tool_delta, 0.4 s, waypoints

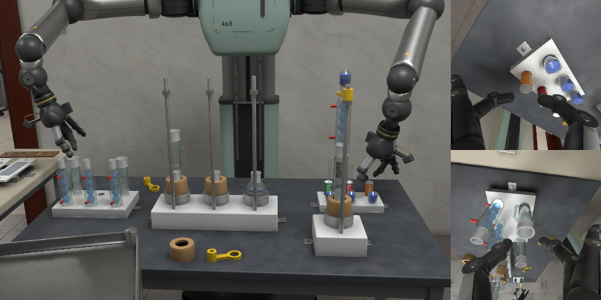R -475 437 1412, 34 94 3, -7 0 100, 45, tips 0 -32 145, 23 101 131, 0 31 146, -23 101 131. L 412 535 1361, -19 96 22, -77 -1 -63, 34, tips 0 27 129, 23 -101 130, 0 -25 130, -23 -103 129. Base. Camera 611, -1 31 95, 100 3 0

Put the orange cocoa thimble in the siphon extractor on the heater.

R500500500500500500501t500499500i500502498m500500500r500502498 L501499509500500500501t500500500i500499499m500499501r500500500 B500500500
